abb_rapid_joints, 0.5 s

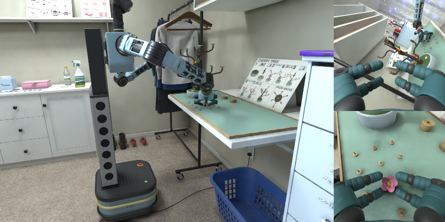R joints 64 75 -92 85 138 -46 3, 494 -326 846, 29 64 -71, 91 -41 0, 21, tips 19 -19 109, 19 18 109, -19 19 109, -19 -18 109. L joints -9 17 24 121 115 -74 -39, 422 199 1091, 42 -89 18, -32 -33 -89, 20, tips 19 18 109, 19 -18 109, -19 -19 109, -19 19 109. Torso joints 704. Base. Camera -69 -1425 1168, 27 92 -29, 96 -29 -3
T_ROB_R: MoveAbsJ [64.0,74.6,-92.4,84.7,138.3,-45.6,2.7], vmax, fine, tool0;
T_ROB_R: g_MoveTo 21.0;
T_ROB_R: Set_thumb [18.7,-18.8,109.0];
T_ROB_R: Set_index [18.6,18.4,108.9];
T_ROB_R: Set_middle [-18.6,19.1,108.8];
T_ROB_R: Set_ring [-18.6,-18.4,109.1];
T_ROB_L: MoveAbsJ [-8.9,17.3,24.1,121.1,115.1,-73.5,-38.5], vmax, fine, tool0;
T_ROB_L: g_MoveTo 20.3;
T_ROB_L: Set_thumb [18.6,18.2,109.3];
T_ROB_L: Set_index [18.6,-18.3,109.1];
T_ROB_L: Set_middle [-18.6,-18.8,109.0];
T_ROB_L: Set_ring [-18.6,18.6,109.4];
Set_torso [703.9];
Set_base [0.0,0.0,0.0];

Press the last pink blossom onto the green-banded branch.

T_ROB_R: MoveAbsJ [63.9,72.5,-92.5,84.9,136.8,-43.6,4.8], vmax, fine, tool0;
T_ROB_R: g_MoveTo 21.5;
T_ROB_R: Set_thumb [18.7,-18.8,108.9];
T_ROB_R: Set_index [18.6,19.0,108.8];
T_ROB_R: Set_middle [-18.6,19.4,108.6];
T_ROB_R: Set_ring [-18.6,-18.4,109.2];
T_ROB_L: g_MoveTo 20.6;
T_ROB_L: Set_thumb [18.6,18.8,108.6];
T_ROB_L: Set_index [18.6,-18.1,109.0];
T_ROB_L: Set_middle [-18.6,-18.7,108.5];
T_ROB_L: Set_ring [-18.6,18.5,109.5];
